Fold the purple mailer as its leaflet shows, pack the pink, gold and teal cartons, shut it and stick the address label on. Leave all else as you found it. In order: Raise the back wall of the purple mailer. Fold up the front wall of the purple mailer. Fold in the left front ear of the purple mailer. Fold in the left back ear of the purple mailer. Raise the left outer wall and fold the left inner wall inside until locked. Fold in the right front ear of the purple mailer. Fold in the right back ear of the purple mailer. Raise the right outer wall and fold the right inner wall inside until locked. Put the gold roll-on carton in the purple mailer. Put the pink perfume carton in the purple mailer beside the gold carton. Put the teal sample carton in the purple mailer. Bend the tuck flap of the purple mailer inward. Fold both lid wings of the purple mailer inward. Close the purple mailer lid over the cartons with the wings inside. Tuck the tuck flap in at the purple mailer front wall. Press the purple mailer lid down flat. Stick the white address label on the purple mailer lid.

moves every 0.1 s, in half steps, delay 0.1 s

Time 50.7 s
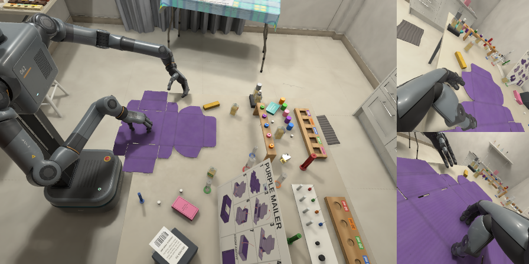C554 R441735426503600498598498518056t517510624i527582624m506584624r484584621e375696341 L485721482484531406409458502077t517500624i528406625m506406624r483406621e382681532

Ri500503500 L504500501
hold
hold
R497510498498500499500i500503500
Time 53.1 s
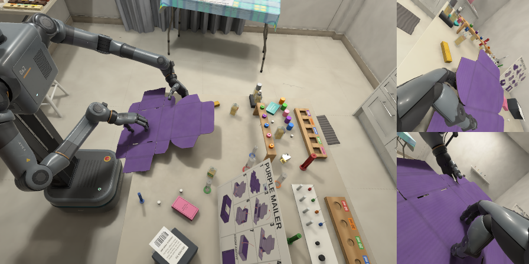C554 R440735426536593498592465519059t517508624i527584625m506584624r484584621e367699338 L487719460488516402412453503080t516502623i528405625m506405624r483405621e384684527

R506508499498500519500t500499500 L484480501502504494500
R507508498498500523500t500501500i500499500 L482480501503502490500
R507508498498500526500 L480482500503502490500
R508508499499500529500t500502500 L477482500501502488500
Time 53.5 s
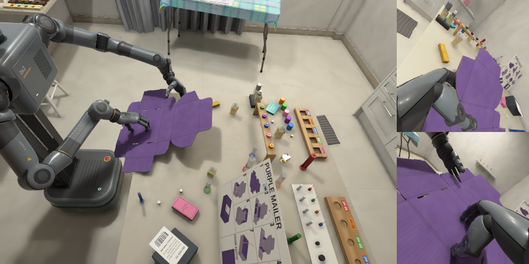C554 R440735426525597498595475519059t517508624i527583625m506584624r484584621e369698338 L484716460487518403410457504081t516502623i528404625m506405624r483405621e381684531

R507510498497500530500m500500501 L477480500501502486500
R507514498497500528500 L478482499502502487500i500503501
R504516498498500526500 L481484498501500488500
R502518497497500520500i500501501 L484486498500500490500i500505501
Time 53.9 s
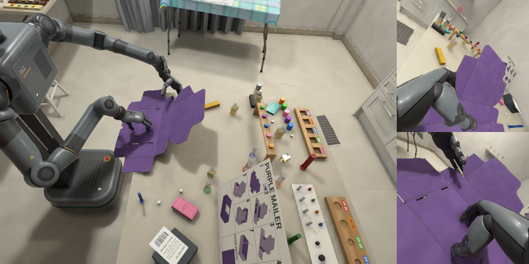C554 R441734426508600499598492519056t517509624i527582624m506582624r484584621e374697340 L479712461488521403406465504082t516502623i528402624m506405624r483405621e376684535

R500520497498500516500m500502501 L487490498502502491500
Ri500502501 L488494499502502491500
Rm500503501 Li500504500
hold
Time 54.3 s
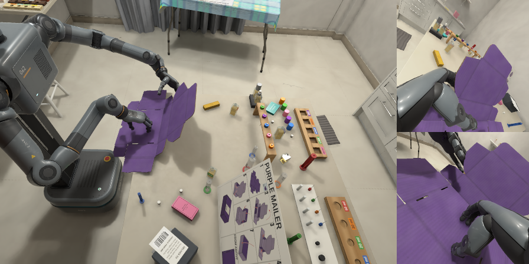C554 R441733426501600499598500519056t517510624i527582625m506582624r484584621e376696341 L475709461489523403404472504081t516502623i528405625m506405624r483405621e372685538

Ri500502500
R503502500500500500500i500502500m500503501 L503502500500500500500i500502501
Ri500503500
hold
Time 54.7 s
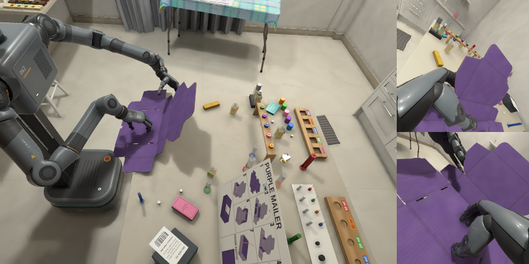C554 R441733426501600499598499519056t517510624i527582625m506582624r484584621e375696341 L475709461489522403404472504080t516502623i528406625m506405624r483405621e371685538

R501506498m500505501
hold
R501508498i500504500 L496502499501500498500i500501500
R501518498498500506500m500505501 L480498500502500487500
R500530497497500510500 L461496499502500474500
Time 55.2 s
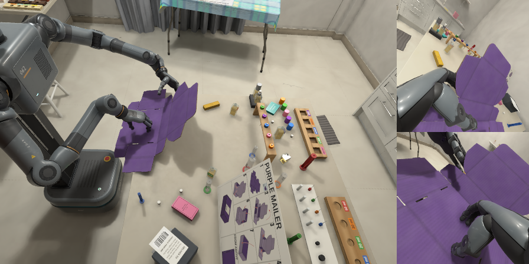C554 R441733426502600499598498519056t517510624i527582625m506582624r484584621e375696341 L475709461489523403404473504080t516502623i528406625m506405624r483405621e371685538

R498530496497500510500m500506501 L450494500502502464500
L448496499503502462500
L448502499502502464500
L447510498500502463500
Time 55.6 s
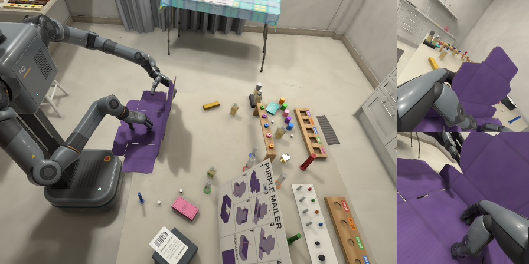C554 R441735426499600499598501519058t517510624i527585625m506584624r484584621e376696342 L466708461495526404400496504080t516502623i528405625m506405624r483405621e360689541

L448518499497502463500i500501500
Rm500503502 L448522499495502464500
Ri500501501 L451526499496502465500
Ri500500501 L456526499497502468500
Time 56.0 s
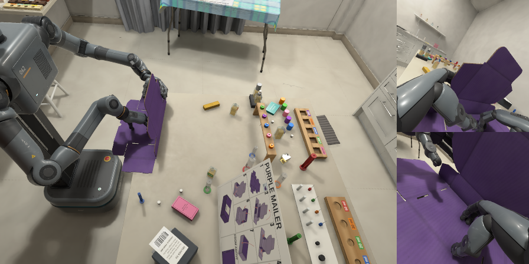C554 R441735426499600499598501519058t517510624i527585625m506584624r484584621e376696342 L454711462502525403403523504080t516502623i528405625m506405624r483405621e345700535

L468520499496502475500
Rm500503501 L483512500498500486500
L503502500500500500500
Ri500500499 L521492498502502514500
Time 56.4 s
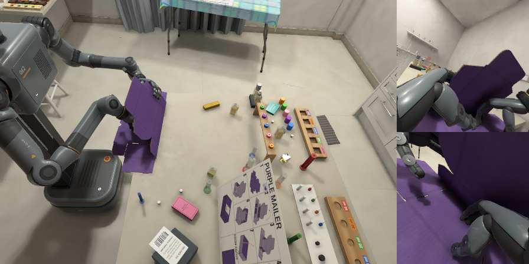C554 R441735426499600499598501519058t517510624i527584625m506584625r484584621e376696342 L447714462507522403409541503080t516502623i528405625m506404624r483405621e336707525

Rm500502501 L544482498503502530500
Ri500499499 L562478497505500541500e575438571
Rm500502501 L574480498505498546500e593424566
L582486501505496546500
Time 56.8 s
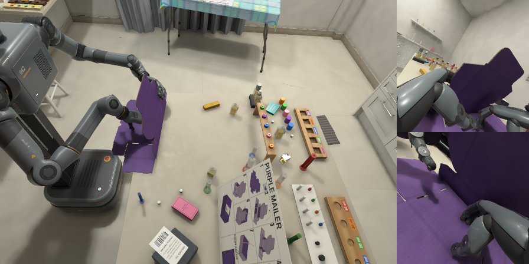C554 R441735426499600498598501519058t517510624i527584624m506584624r484584621e376696342 L455711461501525403403523505080t516502623i528406625m506404624r483405621e346700534

Ri500499500 L586498504505496544500
L586510512504498538500
L570516530506498525500
Ri500498501 L553516549510500513500i500499500
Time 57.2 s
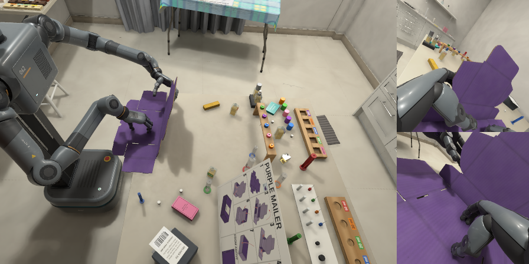C554 R441735426499600498598501519058t517510624i527584624m506584624r484584621e376696342 L472710462493527404401491505080t517502623i528406625m506404624r483405621e366688538

L533516569512500504500
L521512576512500497500
L512510561509500494500
Rm500502501 L507506540505502496500
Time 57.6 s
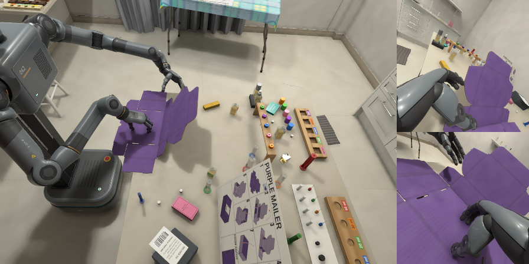C554 R441735426499600499598501519058t517510624i527584625m506584625r484584621e376696342 L480714475491534406401486504080t517502623i528405625m506404624r483405621e371685537

Ri500498500 L504504521
hold
hold
Ri500498500m500502501
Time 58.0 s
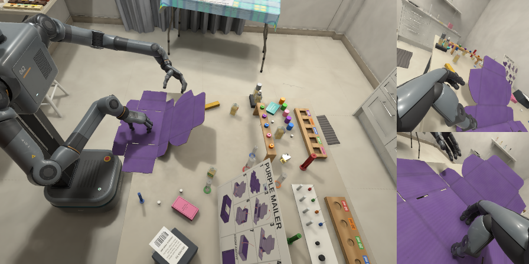C554 R442735426499600499598501519057t517510624i527584625m506584625r484584621e376696342 L480714481491536407401488505080t517502623i528405625m506404624r483405621e372685537

Rm500503501 L501502498501500498500i500501500m500501500
R497512498i500499500 L500502497505504496500
R497508498t500497500i500501500m500506501r500503500 L494500495508512493500t500497500i500502500m500503500r500502500
R500498497i500502500m500506501 L487496490514522485500t500495500m500502500
R500486497m500506501 L480494487518530479500t501486501i500507501m500504500r500505500
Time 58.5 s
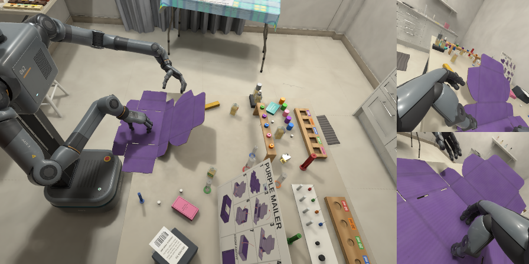C554 R441734426498600498598502519060t517509624i527585625m506585625r484585621e376696342 L479714480487541410401492510078t517500624i528406625m506406624r483406621e372685537

R498474499t500495500i500505500m500509500r500504500 L473490482525540474500t500497500i500504500
R496466499500502497500t500497500i500504500m500502499r500503500 L468488479528546469500t500490500i500506500m500504500r500505500e520482500
R487468500500504490500t500493500i501507500m500503499r499507500 L466490479529548467500t500502499i500498499e519480502
R477472500501506486500t500496500i500504500m500500499r500504500 L464490481529548467500t500498500i500503500m500505501r500505500e516482502
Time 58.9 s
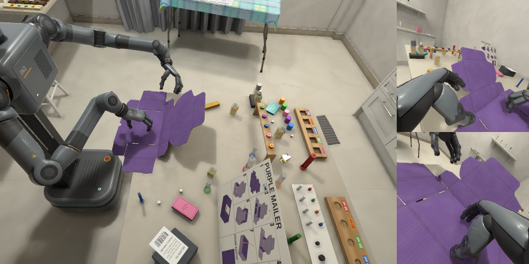C554 R441729425499600498598501518070t517504624i527589625m506592625r484589621e377696342 L473713477473561425408508539063t517491624i527412625m506410624r484411621e375683537

R464478501502510477500t500492500i501507500m500505500r499507500 L464490478529548467500t500498500i500502500m500502500
R456484499501514468500t500497500i500503500m500502500r500503500 L464490478529548467500t500487499i499508500m500503500r500505500
R449486502502514464500t500493500i501507500m500507500r499507500 L462490477529548467500t500499500i500501500m500502500r500502500
R446488502503516462500t500497500i500503500m500503500r500503500e465514494 L461490479528546469500t500498500i500504500m500505500r500505500
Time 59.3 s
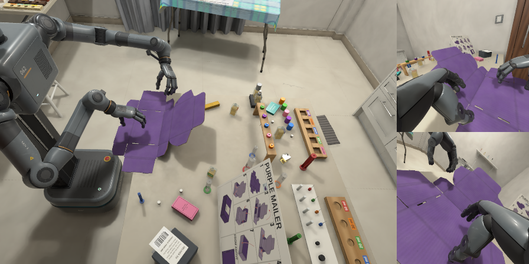C554 R435725426515599498598486511081t517498624i528595625m506596625r483596621e372698340 L466712474469580448428516568057t517488624i527415625m506413624r484415621e378679537

R444488501503516462500t500493499i500505500m500508500r499507500 L461492479528546469500i500504500m500505500
R446490499501516461500t500497500m500503500r500503500 L461492479529548467500t500497500m500505500r500505500
R447496501501514461500t500493498i501507498m500507500r499506500 L461492476529548467500i500505500m500505500r500504500
R450504503503514460500t500498500i500502500m500502500r500502500 L462494474528546469500t500496500i500505500m500505500r500505500
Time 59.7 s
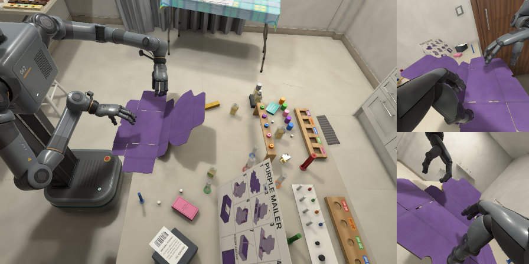C554 R423721426545589496589455498094t517492623i529602625m506602625r482602621e364701340 L456711470481596481465512593049t517485624i527420625m506419625r485421621e379676539

R455518504501512458500t500494498i501505498m500506499r499506499e482516511 L466502465525540474500t500497500m500505500
R460536503498508456500e489512512 L475510454521532478500t500492499i500505499m500502499
R470548503497504458500e492510511 L489522434514522485500t500499500i500502500m500502500
R479550502497500463500e494510515 L498532419507512490500t500494499i500504499m500502499
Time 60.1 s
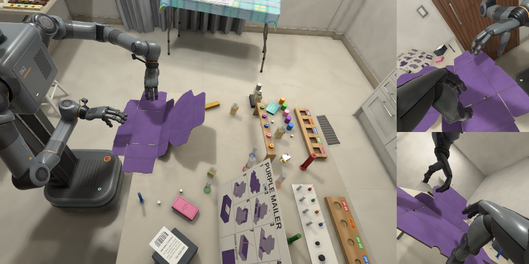C554 R415724426568573492573432492096t516486621i529606623m506607624r482607620e359705342 L451712464496600500491500600040t517481624i526425625m506424624r485425621e381674538

R487540500498500473500 L505544416504506495500t501485497i499510498m500506499
R492528501498500483500 L507550423t500501500i500499500m500501500
R496514499499500492500 L506554442500500500500m500499501
L503556462
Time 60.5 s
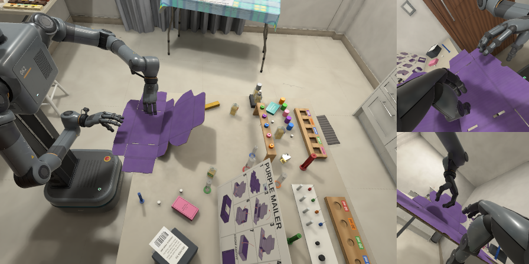C554 R412732427583556490555417494096t516485621i529608623m506609624r482609620e358707345 L451722445500600504497496600028t517473622i526430624m506427624r485425621e388678528

R500500500 L499552482t500505501
L498546493
L500534500
L499522502
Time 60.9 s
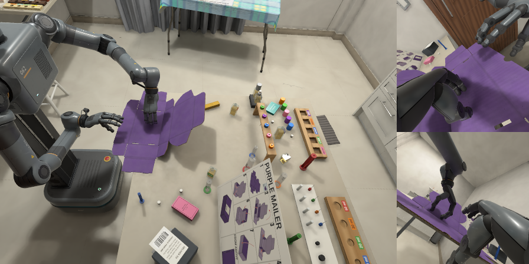C554 R412732427583555491555417494096t516485621i529608623m506609624r482609620e358707345 L451732441500600504497496600039t517481624i526426624m506426625r485425621e388683524

L499514502
L499516502
Li500499501
hold
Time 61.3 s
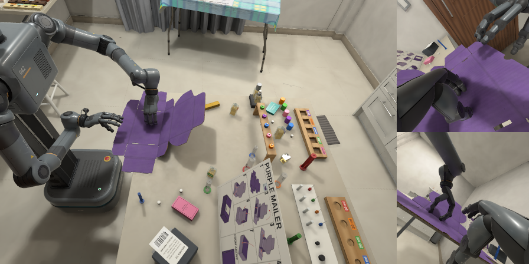C554 R411732427583555491555417494096t516485621i529608623m506609624r482609620e358707345 L451733441501600502497498600038t517481624i526427624m506427624r485425621e387684523

hold
Li500497501
Lm500499501
R504500501
Li500496501m500498501
hold
R503502500
Li500495501
hold
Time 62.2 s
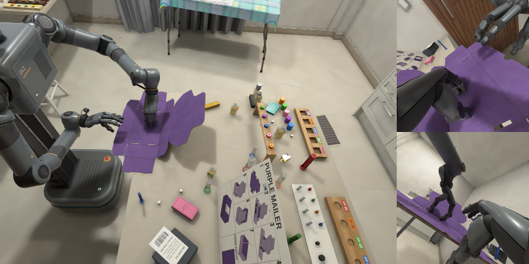C554 R412732427583555491555417494096t516485621i529608623m506609624r482609620e358707345 L451733441501600502497498600038t517481624i526427624m506426625r485425621e387684523

R513500500 L499514504
R526500499 Li500495501
R540500497 Li500495501m500499500
R548498499
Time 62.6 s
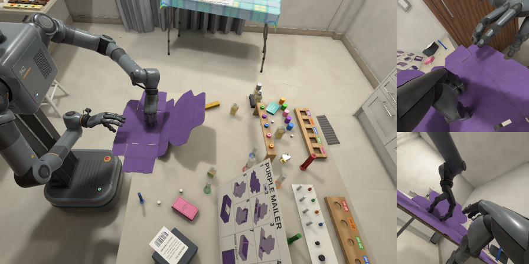C554 R415732427583555490555417494096t516485621i529608623m506609624r482609620e359707345 L451733441501600502497498600039t517481624i526426625m506425625r485425621e387684523

R546486499501500506500 L499514502
R538472499502498511500 Li500495501
R532464497501500518500e518486486
R532460497502500527500t501503501 L499514502i500495501m500501500
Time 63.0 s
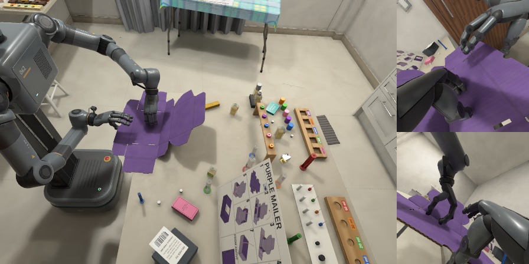C554 R423729426579560491560420494096t516481619i529608623m506609624r482609620e362705344 L452733441501600502497498600039t517481624i526426625m506425625r485425621e387684523

R540460497503500532500t502507503
R544462498504500535500t502508503
R548464499503502532500t502509504
R553468499502500527500t502511504e527492508
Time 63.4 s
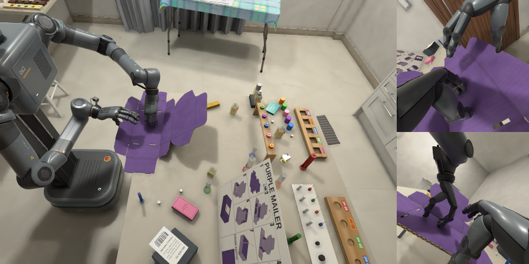C554 R429722425564576493576435492096t516479619i529608623m506609624r482609620e365703342 L452733441501600502497498600039t517481624i526425625m506425625r485425621e387684523

R556472499503500522500t503511504e531488508
R558480499503500520500e530490513
R558494499503502520500t503508503e526492515
R557508497503502522500t502507502e525494514 Li500496500
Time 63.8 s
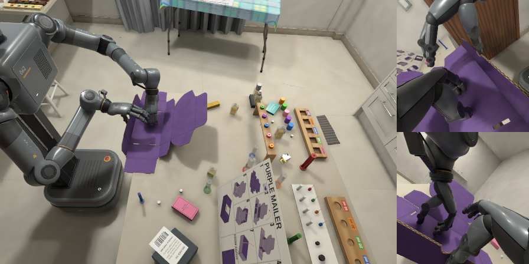C554 R441717425548588495587452491096t517485621i529608623m506609624r482609620e371701344 L452733441501600502497498600039t517481624i526425625m506426625r485425621e387684523

R554522498503500522500
R548532499502500521500
R536532499501500516500
R521526498501500508500 Li500497501
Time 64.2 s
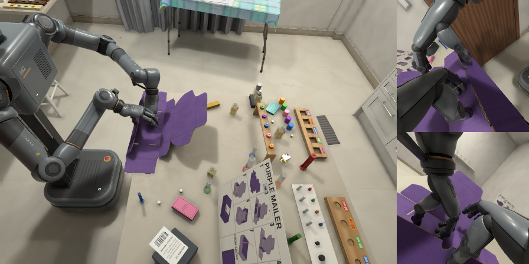C554 R451722425532595496594468490096t517488622i529608623m506609624r482609620e375700347 L452733441501600502496498600039t517481624i526425625m506426625r485425621e387684523

R504512495500496507500t501503501
R489504492500490510500 Li500498501
R474502485499484514500t500501500
R463502480499478522500t499500500
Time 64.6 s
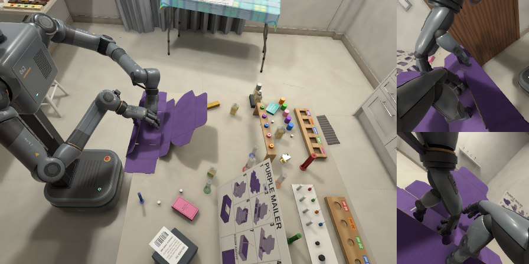C554 R450723424525597498597475495096t519490622i529608623m506609624r482609620e376699346 L452733441501600502496498600040t517481624i526425625m506426625r485425621e387684523

R462510481496478529500t498499500
R466520485495482534500t498499500e503484480 Li500498500
R470526490494484535500t498499500 Li500498500
R474528491492486534500t499499499
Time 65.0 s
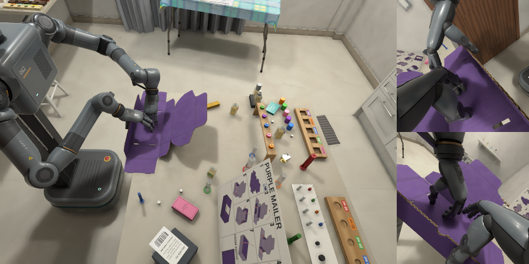C554 R442726420503600498600497509096t517487622i529608623m506609624r482609620e374696340 L452733441501600502497498600039t517481624i526425625m506426625r485425621e387684523

R480528493494490525500
R488528496495494516500 Li500499501
R494526498498496509500
R501524498
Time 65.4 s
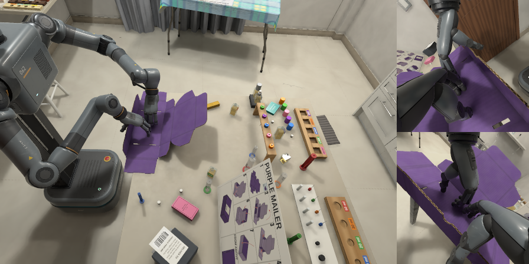C554 R437731419487599494598513515096t517485621i529608623m506609624r482609620e375695340 L452733441501600502497498600039t517481624i526425624m506426625r485425621e387684523

R501522498t500501500
R501522498t500502500 Li500499500
Rt500502499
Rt500493497i500496501m500498500r500496501 Li500499500
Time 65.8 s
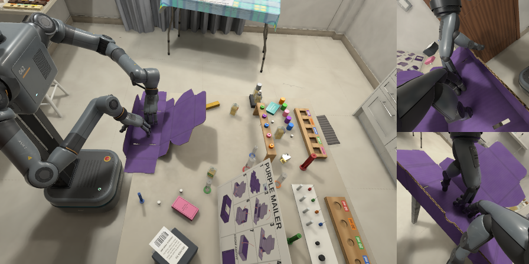C554 R437733419487599494598514517096t516483619i529608623m506609624r482609620e375695340 L452733441501600502496498600039t517481624i526425625m506426624r485425621e387684523

R502518497t500493498r501494501 Li500500501
Rt500494498 Li500500501
Rt500499499i500498501m500497502
Rt500504501i500497501m500496502r500497500
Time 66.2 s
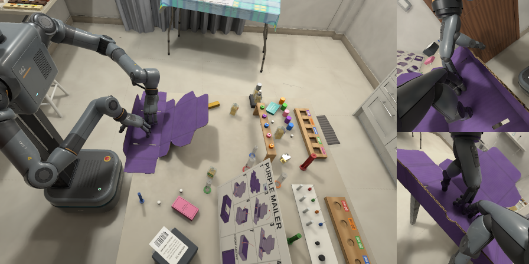C554 R437733419489599494598512517096t516477617i529604624m506607623r482603621e374696339 L452733441501600502497498600039t517481624i526425625m506426625r485425621e387684523

R501514498498502506500t500503501r500497500
Ri500498501m500496502r500497500 Lt500501500i500499500m500499500r500499500
Rt500506502i500495501m500492501r501494500 L498504506
R500516497 L498492509t500502500i500498500m500498500
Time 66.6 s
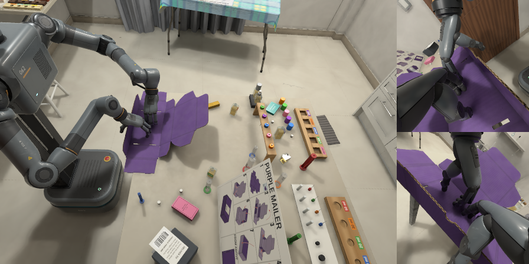C554 R437733419489599494598512516096t516480618i529601625m506606624r483600621e374696340 L452733441501600502497498600040t517481624i526425625m506425625r485424621e387684523

L499476514t500503500i500497500m500497500r500498500
Rt500503501i500497501m500493502r500498500 L499460524t500502500i500498500m500498500r500499500e500476523
Rt500502501r500498500 L494458538t500505500i500495500m500495500r500495500
Ri500496500m500494501 L491462553t500502500i500499500m500499500r500498500
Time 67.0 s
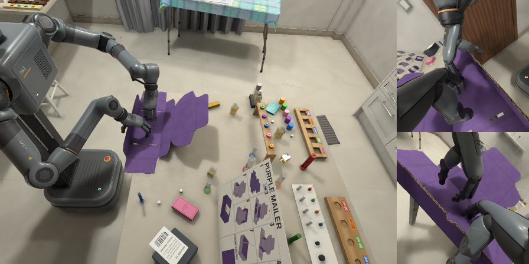C554 R438733419489599495598512516096t517486620i528599625m506604624r483595621e374696339 L451727445500600503497497600045t517484624i526422625m506423625r485423621e387681526

Rt500499500i500498500 L485468561t500506500i501494500m500494500r499493500
R495516496 L485470564499498502500t500502500i500499500m500499500r500499500
Rr500499500 L490476557492488507500t500507500i501494500m500493500r499494500
Rt500499499 L495486551485478514500t500502500i500499500m500499500r500499500
